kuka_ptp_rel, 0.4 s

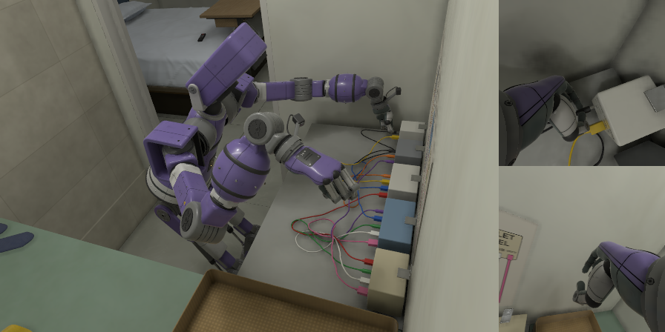R joints 114 51 -35 96 38 -96 45, 607 -368 447, 46 -6 -89, 78 -45 43, 10, tips 17 29 107, 18 65 108, 7 43 74, -10 41 66. L joints 89 51 -50 53 61 -75 98, 633 464 41, 34 -50 -79, 1 -84 54, 1, tips 18 -35 106, 18 -57 108, 7 -45 65, -10 -42 57. Torso joints 399. Base. Camera 721 -935 1015, -38 68 -62, 91 38 -15

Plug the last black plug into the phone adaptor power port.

R: GRIP(10.3)
L: PTP_REL {A1 1.07, A2 -1.38, A3 -0.13, A4 -2.44, A5 -0.45, A6 0.19, A7 -1.01}
L: GRIP(0.0)
